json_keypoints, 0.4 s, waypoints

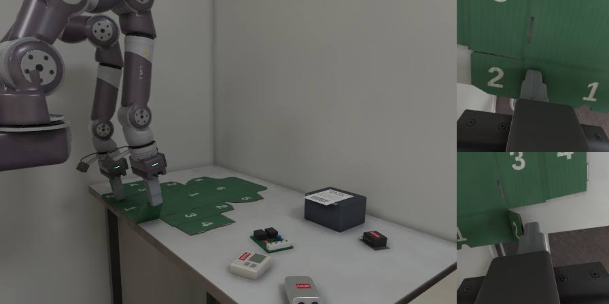R 330 -148 74, 21 0 -98, 1 -100 1, 0. L 332 112 17, 20 1 -98, 0 -100 -1, 0. Base. Camera -67 -961 375, 60 77 -19, 79 -61 0
{"right": {"points": [305.0, -148.0, 191.2, 329.7, -138.3, 73.7, 329.9, -158.3, 73.9]}, "left": {"points": [308.1, 110.8, 134.7, 331.6, 101.7, 16.9, 331.6, 121.7, 17.1]}, "base": [0.0, 0.0, 0.000]}

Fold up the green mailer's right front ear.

{"right": {"points": [304.5, -92.1, 177.5, 329.3, -81.3, 60.1, 329.5, -101.7, 60.1]}, "left": {"points": [307.7, 111.3, 126.3, 331.1, 101.6, 8.6, 331.1, 121.6, 8.7]}}
